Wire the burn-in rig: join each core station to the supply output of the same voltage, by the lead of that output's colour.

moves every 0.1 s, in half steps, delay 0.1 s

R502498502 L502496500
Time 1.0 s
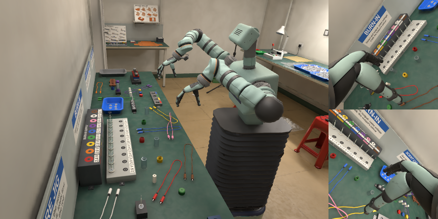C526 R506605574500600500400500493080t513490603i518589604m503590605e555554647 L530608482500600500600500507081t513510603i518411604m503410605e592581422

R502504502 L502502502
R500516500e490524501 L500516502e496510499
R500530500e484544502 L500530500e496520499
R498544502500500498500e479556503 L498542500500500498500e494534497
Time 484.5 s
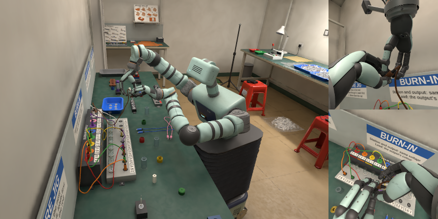C526 R460606504534586463406530484027t513519605i520558606m506559605e485585594 L462608502407533484518579559007t512471604i520452605m505451605e532633456

Rt500506500i500493500m500495500
Rt500506500i500493500m500495500
Ri500493500m500495500
Rt500506500i500493500m500495500
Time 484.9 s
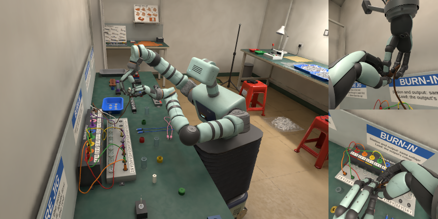C526 R460606504534586463406530484013t513525605i520550606m506553605e485585594 L462608502407533484518579559007t512471605i520452605m505451605e532633456

Rt500506500i500493500m500495500
Rt500501500i499497499m500494500
Ri499498498m500493499
Rt500501499i499499499m500492499
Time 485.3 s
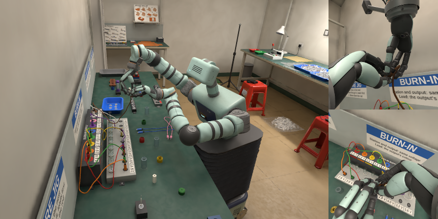C526 R459606504534586463406530484009t513526606i521546607m506550606e485585594 L463608502407533484518579559007t512471605i520452604m505451605e532633456

Rt500506499i500497499m500497499 Li499506498
Rt500511497i499492497m499496497
Rt501516495i498490496m499494496
Rt501518494i497489496m499492496
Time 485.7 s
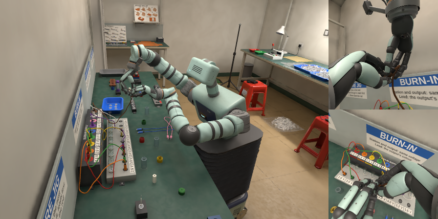C526 R459606504534586463406530484008t513526605i521544606m506548606e485585594 L463608502407533484518579559007t512471605i520452604m505451605e532633456

hold
hold
Rt501516495i497491496
Rt501511497i498497499m500499499
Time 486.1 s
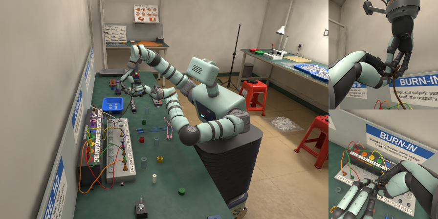C526 R459606504534586463406530484006t513527605i522544606m505546605e485585594 L463608502407533484518579559007t512471605i520452604m505451605e532633456

Rt500502499i499505500m500505500
Rt500497499i499509500m500509500
Ri500511499m500508500
Rt500496500i500511497m500506500
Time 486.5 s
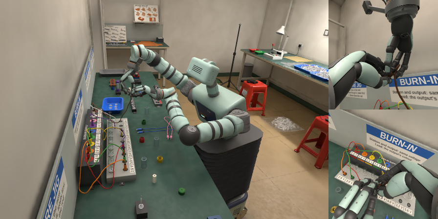C526 R460606504534586463406530484013t513526604i521549607m505553605e485585594 L462608502407533484518579559007t512471605i520451605m505451605e532633456

Rt500498500i499506498
Ri499501500
R504498501
hold
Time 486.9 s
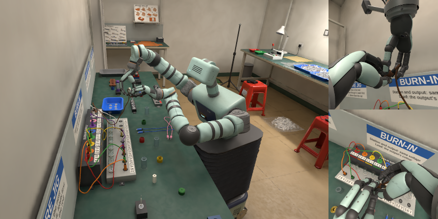C526 R460606504534586463406530484021t513523604i520557605m505557605e485585594 L462608502407533484518579559007t512471605i520451605m505451605e532633456

R506498501500500502500i500499500m500499500
Rt500504500i500497500m500497500
R504498501i500495500m500496500
Rt500504500i500495500m500495500
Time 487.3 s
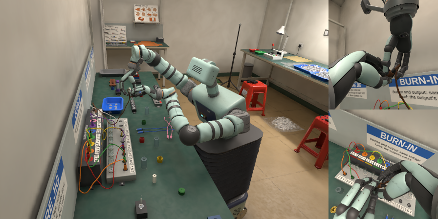C526 R460606504533587463406529484017t513525604i520554605m505556605e485585595 L462608502407533484518579559007t512471605i520451605m505451605e532633456

Rt500504500i500495500m500495500
Rt500504500i500495500m500495500
Rt500504500i500495500m500495500
Rt500499500i500500499m500495500
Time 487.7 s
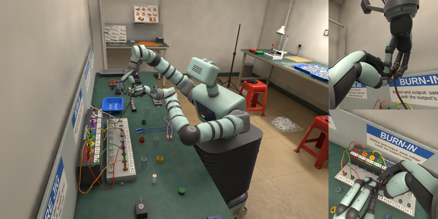C526 R460607504533587463406529484009t513528605i520549606m505550605e485585595 L462608502407533484518579559007t512471605i520451605m505451605e532633456

Rm500494500
Rm500494500
Rt500502499m500498499
Rt500506499i499498500m500498498
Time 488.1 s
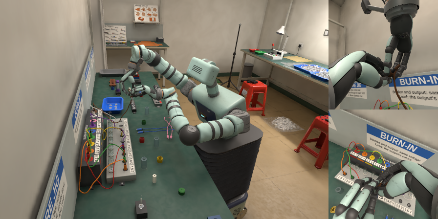C526 R460607504533587463406529484008t513527605i520550605m506546606e485585595 L462608502407533484518579559007t512471605i520451605m505451605e532633456

Rt500508498i499497499m499497497
hold
Rt500508498i500496499
Rm500496498 Lt501483494
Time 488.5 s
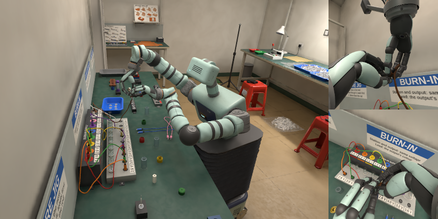C526 R460607504533587463406529484006t513529604i520549605m505546605e485585595 L462608502407533484518579559007t512471605i520451605m505451605e532633456

Ri499496499
Rt501508497
Rm500495498 Lt501484494
Lt500492498i499503499m500504499
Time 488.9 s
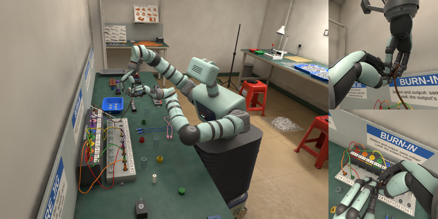C526 R460607504533587463406529484005t513530604i520549605m505547605e485585595 L462608502407533484518579559007t512471605i520451605m505451605e532633456

Lt500501500i500499500m500499500
hold
Lt500501500i500499500m500498500
Lt500502500i500498500m500498500
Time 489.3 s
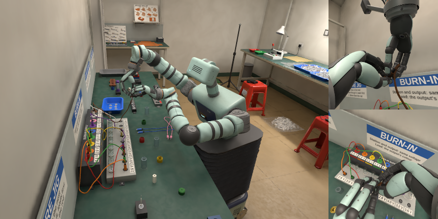C526 R460607504533587463406529484005t513530604i520549605m506546605e485585595 L462608502407533484518579559010t512473605i520450605m505450606e532633456

Lt500503500i500497500m500497500
Lt500506500i500494500m500495500
Lt500504500i500496501
hold
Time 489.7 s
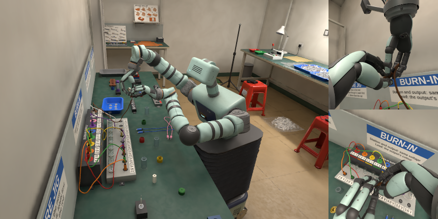C526 R460607504533587463406529484005t513530604i520549605m506546605e485585595 L462608502407533484518579559019t512477605i520445605m505445606e532633456

hold
L508496501t501500500
L514494502
L524488503
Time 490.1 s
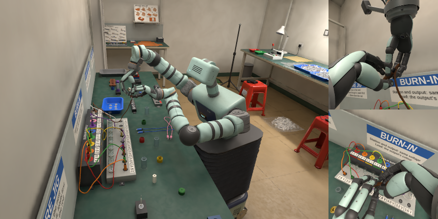C526 R460607504533587463406529484005t513530604i520549605m506546605e485585595 L464608502407533484518579559021t513478605i520444606m505444606e532633456

R502498500 L536484505
R499506506503492506500 L542486501500500498500
R494518513508482515500 L543490495501500494500e505510493
R488528519511472522500 L541496479500502486500
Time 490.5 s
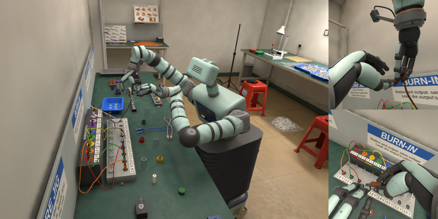C526 R459609506531589468406524478005t513530604i520549605m506546605e484586596 L472605502408535485520578559021t513478605i520444606m505444606e532636456

R485538524513464526500 L537504460501504478500
R483546526514460530500 L533510446500506472500e532512454
R482546528516458532500 L532512440500508468500e539506447
R482544528516458532500 L532514438500508466500e541504447
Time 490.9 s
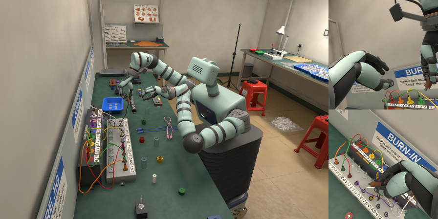C526 R454619512517597485412508452005t513530604i520549605m506546605e480592602 L479608491416554489539572558021t513478605i520444606m505444606e539639447

R482546528516458530500 L532516436500506466500e543504449
R482546530518458531500 L532516436500506466500e545500451
R484546530516458530500 L532516438500508466500
R484548530516458532500 L532514440500508466500
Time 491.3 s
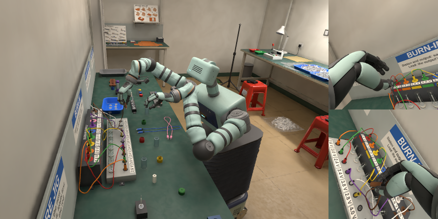C526 R449630519495600499432496427005t513530604i520549605m506546605e477600610 L486614477433574494559559555021t513478605i520444606m505444606e549639436

R484546530516458532500 L532514440500508466500
R484548532516458530500 L532514438500508466500
R484548532516458530500 L532516438499506464500e544498471
R487554527515464526500 L530516439499506464500
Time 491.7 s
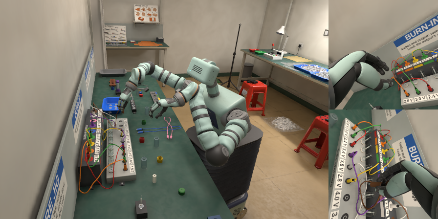C526 R444642526470595506460493408005t513530604i520549605m506546605e476608618 L494618463454589497576541551021t513478605i520444606m505444606e560637428

R489560521510474519500 L528518439500508466500
R494566513506484513500 L530518437500508466500
R499568506 L530518437500506466500e534496484
R502562502 L530516439500506468500e526498489
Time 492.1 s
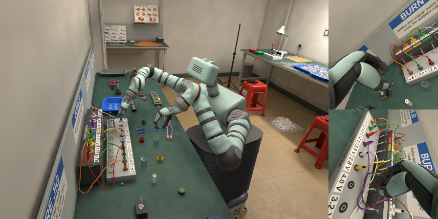C526 R442656529459591506474495404005t513530604i520549605m506546605e475614622 L500623450479598500587519546021t513478605i520444606m505444606e570635423

R502554500500498500500 L528516441500508468500
R502538500 L522512452499506474500
R502520500 L516506470498504482500
R502508502 L510502485
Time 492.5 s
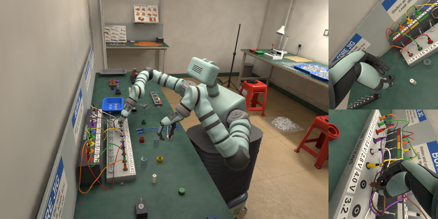C526 R442666529459591506475495403005t513530604i520550605m505545605e474618622 L506627439498600501591501541021t513478605i520444606m505444606e575632421

hold
R502498500 L502498500
L502498502500500498500
hold
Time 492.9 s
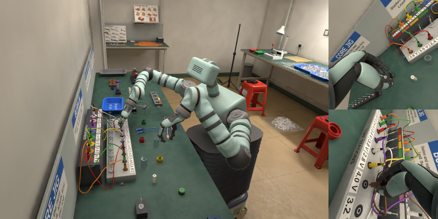C526 R442666529459591506475495403005t513530604i520550605m505545605e474619622 L506627438500600501591500541021t513478605i520444606m505444606e576632421

hold
L502496500
hold
hold
R500496502
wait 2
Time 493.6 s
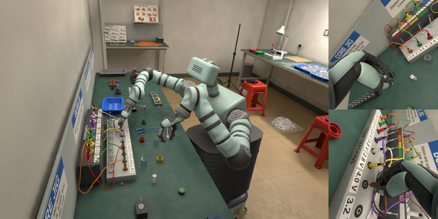C526 R442666529459591506475495403005t513530604i520550605m505545605e474619622 L506627438500600501591500541021t513478605i520444606m505444606e575632421

R502498502
R502502500501502494500
R502506500501502490500
R502508500501500490500
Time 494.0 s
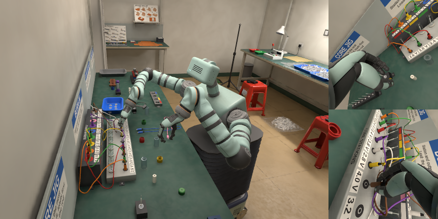C526 R442667529463593507474496404005t513530604i520550605m505545605e474619621 L506627438500600501591500541021t513478605i520444606m505444606e575632421

R502508500
R502506500500500498500e497500492
R502504500
hold
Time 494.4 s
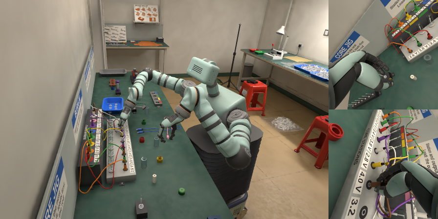C526 R442669529466594507474498404004t513530604i520550605m505545605e474619621 L506627438500600501591500541021t513478605i520444606m505444606e576632421

R500500502
R500500502t500509498i499494499
Rt501510497i499494498
R502500502498500498500t501512496i499492497m499495498 L502496502
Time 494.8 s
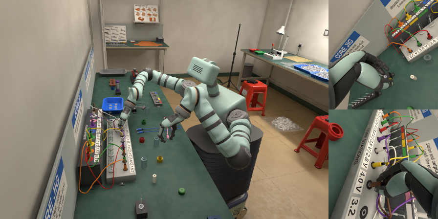C526 R442669529466594507474497404004t513531604i520550606m505545605e474619621 L506627438500600501591500541021t513478605i520444606m505444606e575632421

R498500502497500492500t501513496
R496502501500500488500t501513495
R498504498513500496500i498491497
R503504494521500507500
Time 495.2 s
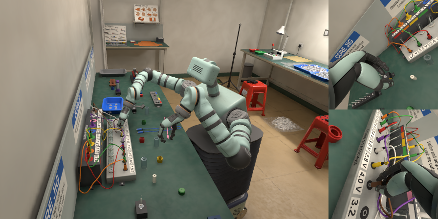C526 R441670528471595509474501404001t512533603i521550605m504544604e473619619 L506627439500600501591500541021t513478605i520444606m505444606e575632421

R508504499508500519500
R511504507489498525500
R506504515476498511500t503510497i498489496
R496504516475500491500
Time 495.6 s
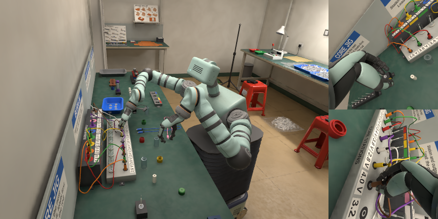C526 R443670529459591505474494404001t512533603i521551606m504543604e474620622 L506627438500600501591500541021t513478605i520444606m505444606e575632421

R489506509491500477500
R488506498511500473500
R495506491524498489500
R503506492525498507500
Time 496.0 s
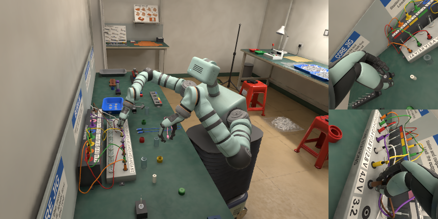C526 R441671528472596508474501403001t512533603i521550605m504543604e473619619 L506627438500600501591500541021t513478605i520444606m505444606e575632421

R506506501509500511500e496496485
R505506509489500509500t504512496
R503504510487500504500
hold
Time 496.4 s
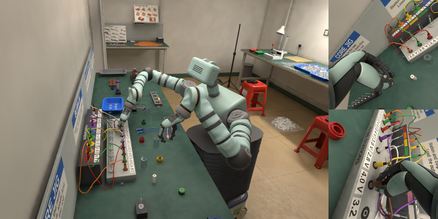C526 R442671529466594507474497403001t512533604i521550605m504542604e474619621 L506627438500600501591500541021t513478605i520444606m505444606e575632421

hold
hold
R498506504499500492500t504512495i497488496
R496506503500500488500
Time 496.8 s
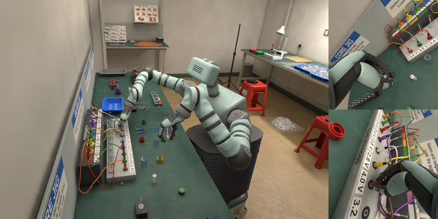C526 R442671529468595506474497403001t512533604i521550605m504542604e474619621 L506627438500600501591500541021t513478605i520444606m505444606e575632421

R498506500511500495500
R501506496521500507500i497487495
R506508501510500519500
R507508507491500525500
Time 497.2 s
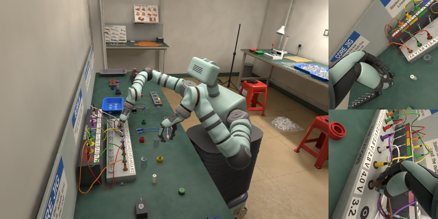C526 R442671528464592513474503404001t512533603i520550605m504542604e473618618 L506627438500600501591500541021t513478605i520444606m505444606e575632421

R504506513477500509500i498489496m501499500
R496506514473498491500
R491506509491500477500
R490504501511500473500
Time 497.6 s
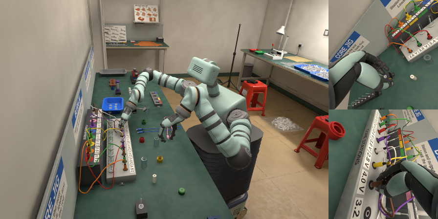C526 R442671529467594500473491404001t513533603i521551605m505542604e475620624 L506627439500600501591500541021t513478605i520444606m505444606e575632421

R495506493526498489500e486484452
R503506492527498509500t504512496i497487495
R508506501511500524500i497486494
R509508507491500527500
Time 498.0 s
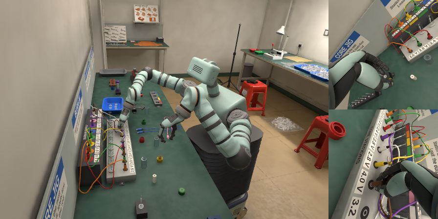C526 R442671528464592513474503403001t513532603i521550605m505542604e473617618 L506627438500600501591500541021t513478605i520444606m505444606e575632421

R504506513476500511500t505513495i497488495
R498506514475500493500
R495506505494500487500
R496504498513500490500
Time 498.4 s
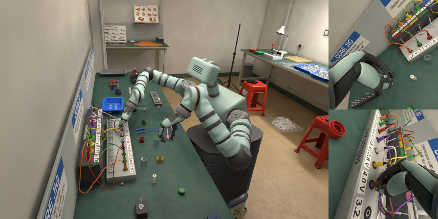C526 R442671529464593501474490404001t513533603i520551605m505542604e475619623 L506627439500600501591500541021t513478605i520444606m505444606e575632421

R499504496515500494500
hold
hold
hold
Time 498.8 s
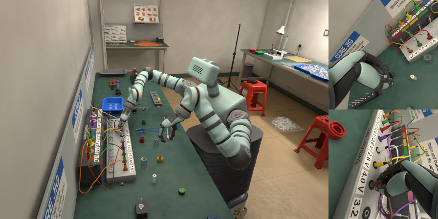C526 R442671529466594507474497404001t513533603i520551605m505542604e474618620 L506627438500600501591500541021t513478605i520444606m505444606e575632421

R501502504
R502500502t503509497i498490497m500501500
Rt501503499i499497499m500501500
Rt500499500i500501500
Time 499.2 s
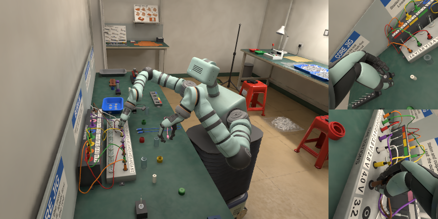C526 R442671529466594507474497404002t513532603i520551605m505542604e474618620 L506627438500600501591500541021t513478605i520444606m505444606e575632421

R502500502t500499500i500501500m500501500
Rt500498500i500501500m500502500
Rt500498500i500502500m500503500
Rt500494500i500505499m500508500
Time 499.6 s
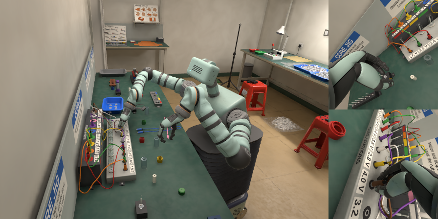C526 R442671529466594507474498404006t513530604i520554606m505544604e474618620 L506627438500600501591500541021t513478605i520444606m505444606e575632421

Ri500505500m500513501
Rt500495501i500502500m500512501
Ri500499500m500505501
Ri500497500
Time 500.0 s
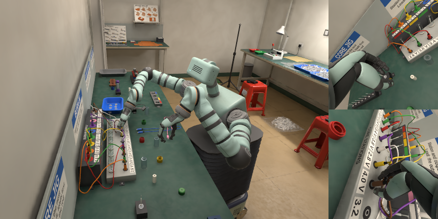C526 R442671529466594507474498404020t513524604i520557605m505556605e474618620 L506627438500600501591500541021t513478605i520444606m505444606e575632421

hold
hold
R502488500
R502478498
R502476496
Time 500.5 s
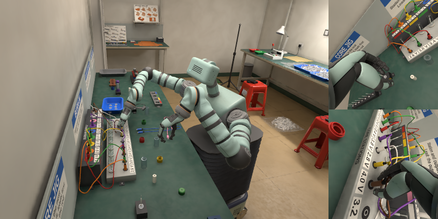C526 R442669529466594507474498404019t513524605i520555605m505555605e474617620 L506627438500600501591500541021t513478605i520444606m505444606e575632421

R504478497
R504484501
hold
hold
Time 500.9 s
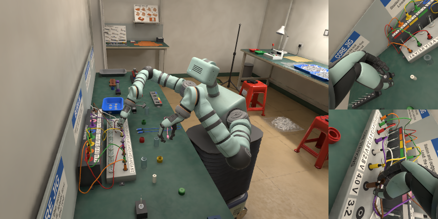C526 R442667528466594507474497404019t513524605i520555605m505555605e474616620 L506627438500600501591500541021t513478605i520444606m505444606e575632421

R502498500t500503500i500497500m500498500
Rt500505500i500495500m500496500
Rt500505500i500495500m500495500
Rt500505500i500495500m500495500
Rt500505500i500495500m500495500
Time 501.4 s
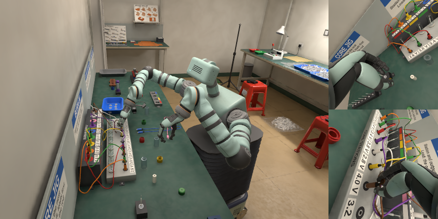C526 R442667528466594507474498404010t513528605i520550605m505551605e474616620 L506627438500600501591500541021t513478605i520444606m505444606e575632421

Rt500505500i500494500m500495500
Rt500505500i500494500m500495500
Rt500500499i499493499m500495500
Ri499494499m500495500
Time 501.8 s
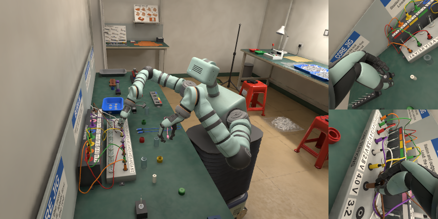C526 R442666528466594507474498404003t512530605i521546606m505546605e474616620 L506627438500600501591500541021t513478605i520444606m505444606e575632421

Ri499498499m500495500
Rm500495500
Rt501508499i499495499m500499499
Rt502513497i499494498m500498498
